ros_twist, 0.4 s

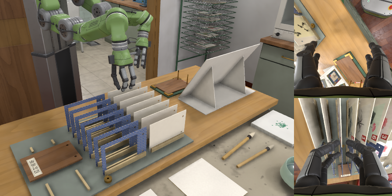R 553 -373 197, 13 -6 -99, 86 -49 14, 14, tips 18 -15 146, 18 15 147, -18 15 147, -18 -15 147. L 447 15 128, 10 -45 -89, -29 84 -45, 126, tips 18 74 147, 18 -74 147, -18 -74 147, -18 74 147. Base. Camera 983 -1180 651, -33 81 -49, 92 39 2

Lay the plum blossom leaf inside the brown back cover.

right_twist: {linear: {x: 0.013, y: 0.013, z: -0.002}, angular: {x: -0.01, y: 0.01, z: 0.00}}
right_gripper: {position: 0.014}
right_thumb: {thumb_x: 0.000, thumb_y: 0.000, thumb_z: 0.000}
right_index: {index_x: 0.000, index_y: 0.000, index_z: 0.000}
right_middle: {middle_x: 0.000, middle_y: 0.000, middle_z: 0.000}
right_ring: {ring_x: 0.000, ring_y: 0.000, ring_z: 0.000}
left_twist: {linear: {x: 0.012, y: 0.013, z: -0.006}, angular: {x: -0.01, y: 0.01, z: 0.00}}
left_gripper: {position: 0.126}
left_thumb: {thumb_x: 0.000, thumb_y: 0.000, thumb_z: 0.000}
left_index: {index_x: 0.000, index_y: 0.000, index_z: 0.000}
left_middle: {middle_x: 0.000, middle_y: 0.000, middle_z: 0.000}
left_ring: {ring_x: 0.000, ring_y: 0.000, ring_z: 0.000}
cmd_vel: {linear: {x: 0.005, y: 0.004}, angular: {z: 0.007}}
